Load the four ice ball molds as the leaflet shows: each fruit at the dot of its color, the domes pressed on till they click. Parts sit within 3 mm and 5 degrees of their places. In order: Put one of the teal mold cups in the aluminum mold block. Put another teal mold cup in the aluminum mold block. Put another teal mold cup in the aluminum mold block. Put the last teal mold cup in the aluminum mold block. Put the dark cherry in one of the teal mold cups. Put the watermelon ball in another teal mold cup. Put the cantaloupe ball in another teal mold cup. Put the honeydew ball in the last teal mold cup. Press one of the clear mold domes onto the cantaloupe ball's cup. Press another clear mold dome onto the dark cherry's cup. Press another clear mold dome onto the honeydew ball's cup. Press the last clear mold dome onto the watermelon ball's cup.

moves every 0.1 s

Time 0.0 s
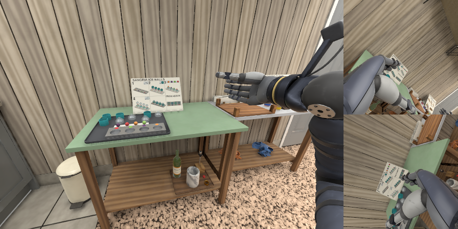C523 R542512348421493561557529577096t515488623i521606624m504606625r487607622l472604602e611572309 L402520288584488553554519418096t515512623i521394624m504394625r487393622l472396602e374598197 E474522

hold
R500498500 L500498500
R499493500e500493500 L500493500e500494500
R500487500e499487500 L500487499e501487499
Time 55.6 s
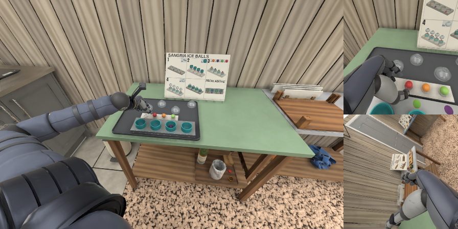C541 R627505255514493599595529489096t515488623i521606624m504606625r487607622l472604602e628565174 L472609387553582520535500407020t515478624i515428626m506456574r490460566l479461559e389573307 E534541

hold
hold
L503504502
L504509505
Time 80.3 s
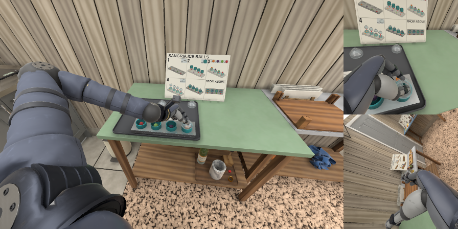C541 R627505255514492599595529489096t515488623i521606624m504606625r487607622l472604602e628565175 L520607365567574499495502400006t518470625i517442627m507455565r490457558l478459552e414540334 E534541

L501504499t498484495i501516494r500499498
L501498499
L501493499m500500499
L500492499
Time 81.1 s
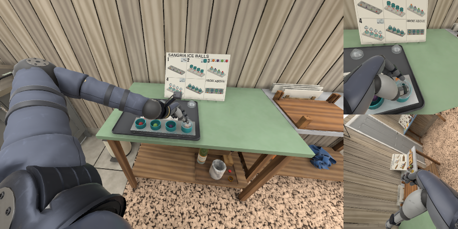C541 R627505255514493599595529489096t515488623i521606624m504606625r487607622l472604602e628564174 L519604363566575497496500400006t516470625i516442626m507455564r490457557l479459552e413537332 E534541

L500504500r500501502
L500506501t501493498i500507498l500500501
L500505501t500498499i500502499m500500499r500500499l500499500
L500503500t500501500i500499500l500499499
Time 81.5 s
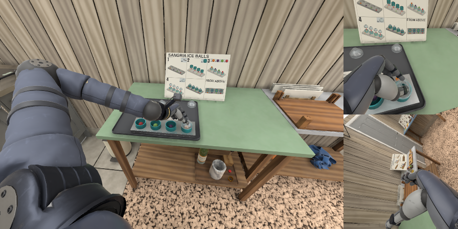C541 R627505255514493599595529489096t515488623i521606624m504606625r487607622l472604602e628564174 L519606364566575497496500400007t516471625i516441626m507456565r490458558l478459553e414538333 E534541

Lt500502500i500498500
Lt500503500i500496500
Lt500504500i500496500
Lt500505499i499490499m500500502r500500503l500501502
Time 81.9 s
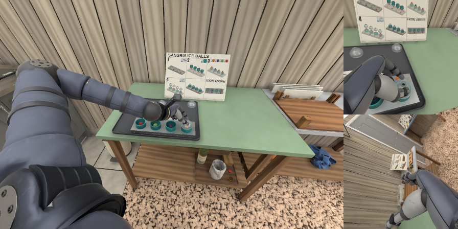C541 R627505255514493599595529489096t515488623i521606624m504606625r487607622l472604602e628564174 L519607364566575497496500400012t516473625i516438626m507456565r490458557l478459552e414538333 E534541

Lt500501499i499493499r500501504l501502505
Li499496499m499501507r500501503l500502505
Li499500500m499501507r500500502l500500503
Li500501500m500500502r500500502l500500502
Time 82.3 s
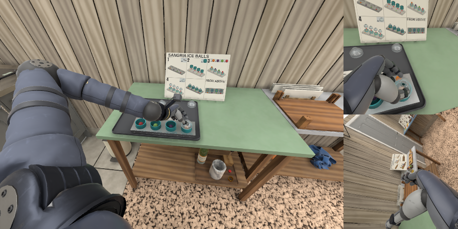C541 R627505255514493599595529489096t515488623i521606624m504606625r487607622l472604602e628564174 L519607364566575497496500400016t516475624i515431625m506457572r490459561l478460557e414538333 E534541

Lt499499500m500500502
L501499500m500500502r500500502l500500502
Li500501500m500500502r500500502
Lm500499502r500500502l501500501
hold
Lr500501501
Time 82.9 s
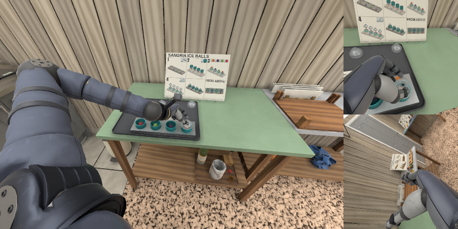C541 R627505255514493599595529489096t515488623i521606624m504606625r487607622l472604602e628564174 L520606364566575497496500400014t515474624i515432625m506457574r490459565l479460559e414538333 E534541

L498496501t500501500i499500500r500501501
L495489502
L489486509500499500500
L479489522500497500500
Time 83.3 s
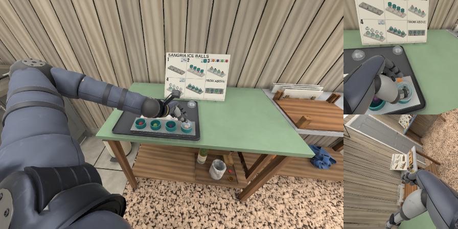C541 R627505255514493599595529489096t515488623i521606624m504606625r487607622l472604602e628564174 L517603366566575498496500400016t515475624i515432625m506456574r490460566l479461559e411537331 E534541

L471493533500495500500
L468497538500495499500
L467500540500495499500
L467500540500494500500
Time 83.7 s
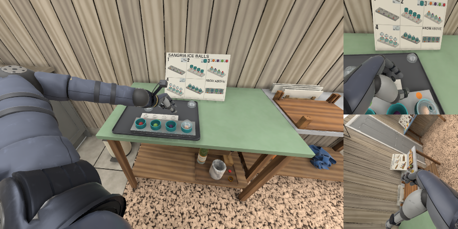C541 R627505255514493599595529489096t515488623i521606624m504606625r487607622l472604602e628564174 L504601381567574502503500400016t515475624i515432625m506456574r490460566l479461559e403540325 E534541

L468500540501494500500e495499495
L467500540501494500500
L467500540500494500500
L467500540500494500500
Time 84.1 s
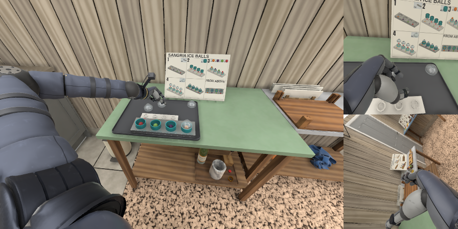C541 R627505255514493599595529489096t515488623i521606624m504606625r487607622l472604602e628564174 L490601399567574508512500401016t515475624i515432625m506456574r490460566l479461559e402539324 E534541

L469501539500494500500
L472504537500494500500
L481509529501495500500
L493514516
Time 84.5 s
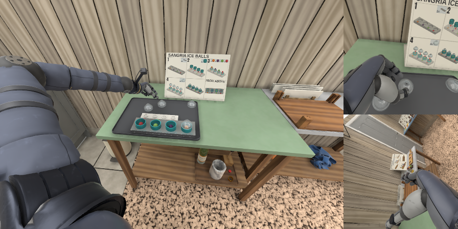C541 R627505255514493599595529489096t515488623i521606624m504606625r487607622l472604602e628564174 L478603415566574514520500402016t515475624i515432625m506456574r490460566l479461559e407535327 E534541

L500513506500499500500
hold
hold
hold
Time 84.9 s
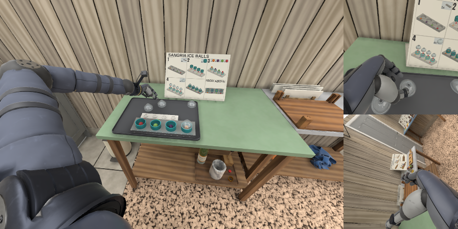C541 R627505255514493599595529489096t515488623i521606624m504606625r487607622l472604602e628564174 L478606417566574514521500402016t515475624i515432625m506456574r490460566l479461559e408537329 E534541

hold
L502504502
L505509505
L508514506
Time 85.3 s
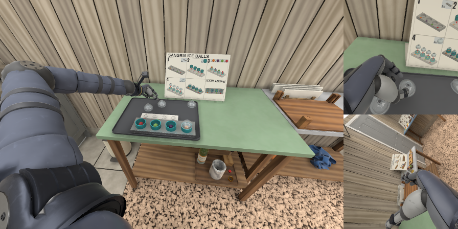C541 R627505255514493599595529489096t515488623i521606624m504606625r487607622l472604602e628564174 L480608418566574514521500402016t515475624i515432625m506456574r490460566l479461559e409538330 E534541

L509516507
L508514506
L507511504t500496500i500505500
L506510502e506506505
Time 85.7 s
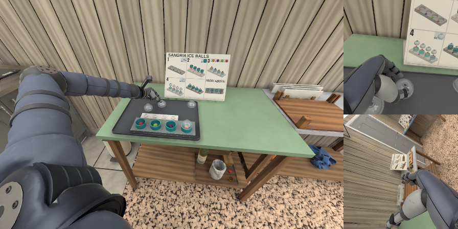C541 R627505255514493599595529489096t515488623i521606624m504606625r487607622l472604602e628564174 L483614420566574514521500402015t515474624i515433625m506456574r490460566l479461559e413543333 E534541

L505509501500499500500t500496500i501506500e505505504
L504505500t500496500i501506500
Li501505500
Lt500496500i501507500
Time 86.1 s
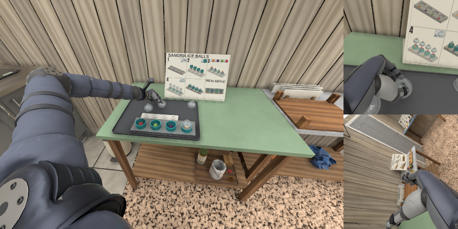C541 R627505255514493599595529489096t515488623i521606624m504606625r487607622l472604602e628565174 L485616421566574515521500402009t515471624i516438626m506456574r490460566l479461559e414544335 E534541

Lt500495500i501508499
Lt500494500i501509499
Lt500493500i500505499
Lt500494498i501508497
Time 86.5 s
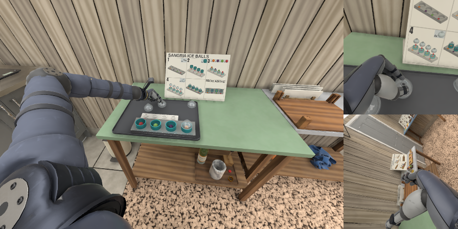C541 R627505255514493599595529489096t515488623i521606624m504606625r487607622l472604602e628565174 L485616421566574515521500402007t515470626i516440627m506456574r490460566l479461559e414544335 E534541

Lt501490497i502512496m500500498r500500499l500500499
Lt501486495i503517494m500500497r500500497l500500497
Li502516495m500500497
L501501500m500500497r500500497
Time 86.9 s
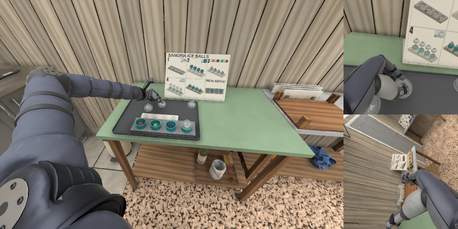C541 R627505255514493599595529489096t515488623i521606624m504606625r487607622l472604602e628565174 L485616421566574515521500402006t516469625i517441627m506456572r490460563l479460557e414544335 E534541

L501495500t500486496m500500497r500500497l501499498
L500486499m500500497l501499498
L501474496t501490497i502512496m500500497r500500497l500499498
L503467490500501500500t501493498i502509497m500500497l500500498
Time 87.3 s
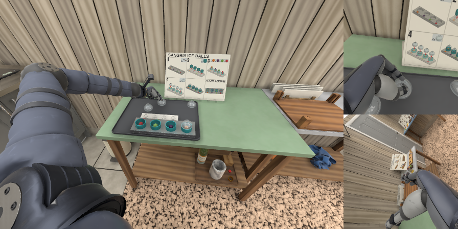C541 R627505255514493599595529489096t515488623i521606624m504606625r487607622l472604602e628564174 L485610420566574515521500402005t515469625i516441626m506456568r490460560l479459555e414539333 E534541

L507473475t501492498m500500497r500499498l500500498
L510485462500502500500t501491498i501508498l500500499
L511494456500503500500t501489497i501509497r499498499
L513498454500503500500t501488497i501511497
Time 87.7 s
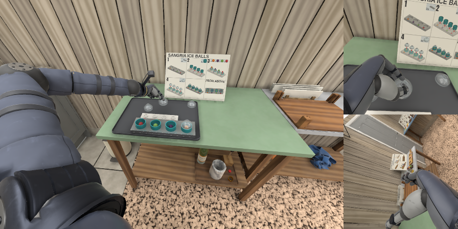C541 R627505255514493599595529489096t515488623i521606624m504606625r487607622l472604602e628565174 L489602405566574513519500402006t515470625i516441627m506456565r490459558l479459553e404539326 E534541

L514500453500503500500t501487497i501513496m500499499r499499499l500499499
L513500454t501486496i502514495m500499498r500499498
L513500454499502499500t501485496i502515495l500499498
L513500454499503499500t501486496
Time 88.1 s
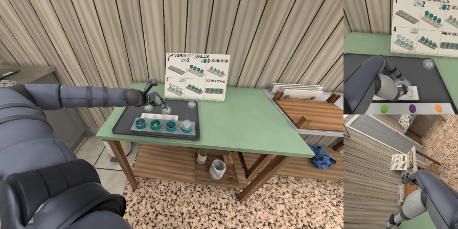C541 R627505255514493599595529489096t515488623i521606624m504606625r487607622l472604602e628565174 L493602387566574511516501401006t515469625i516442626m506455564r490457557l478458552e396548320 E534541

L512501457500503500500m500500499
L511501461500503500500
L509500471t501487497i502513496
L505500481t501491498i502509497
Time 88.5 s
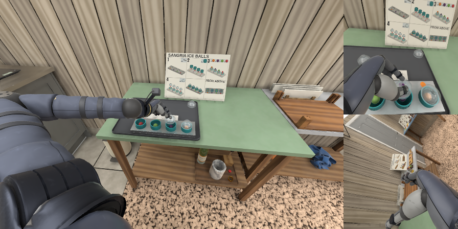C541 R627505255514493599595529489096t515488623i521606624m504606625r487607622l472604602e628564174 L499602368567573509513500401006t515469625i516442626m506455563r490457556l478458551e393553317 E534541

L502501491t501492498i501508498m500501501r500500501l501500501
L501501497m500501502r500501502l501501502
Lm500501503
L500500500500501500500r500501502l500501502
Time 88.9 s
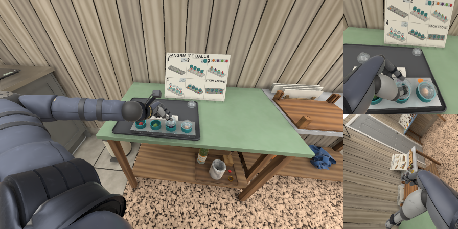C541 R627505255514493599595529489096t515488623i521606624m504606625r487607622l472604602e628564174 L499603366567574508512500401006t515470625i515441627m507456565r490458558l479459553e393553317 E534541

hold
hold
L501503500
L501508501
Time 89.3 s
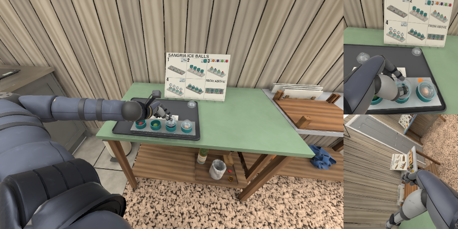C541 R627505255514493599595529489096t515488623i521606624m504606625r487607622l472604602e628564174 L500603366567574508512500401006t515470625i515441627m507456566r490459559l478459554e394553317 E534541

L500511501
L500513500
L500514499
L499518499t499490498i501509497
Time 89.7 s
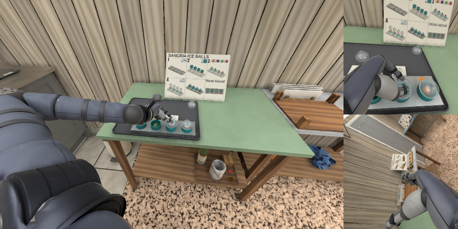C541 R627505255514493599595529489096t515488623i521606624m504606625r487607622l472604602e628565175 L500606367568573509511502401006t516470625i516442627m507456566r490459559l478459554e395551319 E534541

L500518500i502511496r500499499l501500499
L501516500t499488497i502512496m500500499r500499498
L501510500t499486496i502513495m500499498l500499498
L501503500t498485496i502514495r500499498
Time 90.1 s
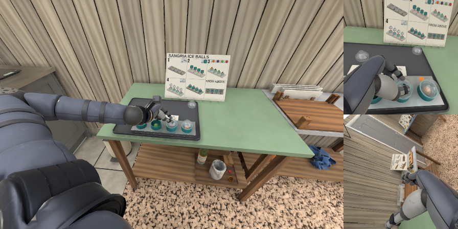C541 R627505255514493599595529489096t515488623i521606624m504606625r487607622l472604602e628565175 L500607367568573509511502401007t518471625i517442626m507456565r490458558l479459552e395551319 E534541

L501496500i501515495m500499498
L500490500
L500491499t500487496i501512496l500500499
L500496499t501490497i501509497
